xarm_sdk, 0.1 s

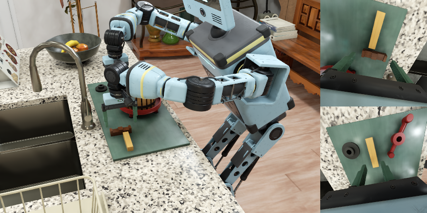R 538 -189 75, 1 -1 -100, -100 -8 -1, 40. L 598 161 72, -1 -1 -100, 100 -2 -1, 102. Base. Camera 801 1272 814, -27 -81 -52, -95 31 0
right.set_servo_cartesian([538.1, -189.4, 74.8, -179.5, -0.4, -85.6])
right.set_gripper_position(311)
left.set_servo_cartesian([597.9, 160.9, 72.1, -179.6, 0.6, 89.1])
left.set_gripper_position(786)
base.move(0.0, 0.0, 0.0)

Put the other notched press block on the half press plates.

right.set_servo_cartesian([538.1, -189.3, 75.3, -179.5, -0.4, -85.5])
left.set_servo_cartesian([598.6, 160.7, 69.1, -179.6, 0.6, 88.8])
